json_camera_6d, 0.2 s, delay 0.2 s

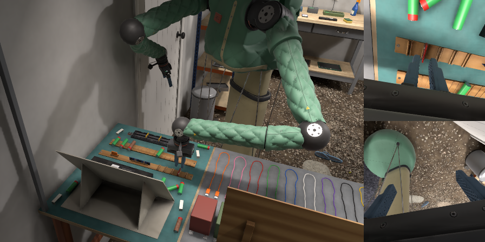R -95 -270 2002, 19 71 68, -36 -59 72, 110. L -10 197 1376, -6 82 57, -95 -22 23, 18. Base. Camera 1004, 6 -82 -57
{"right": {"position": [-0.095, -0.270, 2.002], "rotation": [-0.913, 0.380, -0.149, -0.363, -0.589, 0.722], "gripper": 0.110}, "left": {"position": [-0.010, 0.197, 1.376], "rotation": [-0.315, 0.526, -0.790, -0.947, -0.224, 0.229], "gripper": 0.018}, "base": [0.000, 0.000, 0.000]}

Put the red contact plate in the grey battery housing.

{"right": {"position": [-0.094, -0.270, 2.002], "rotation": [-0.913, 0.380, -0.149, -0.363, -0.590, 0.721], "gripper": 0.110}, "left": {"position": [-0.012, 0.219, 1.391], "rotation": [-0.315, 0.526, -0.790, -0.948, -0.223, 0.229], "gripper": 0.018}, "base": [0.000, 0.000, 0.000]}
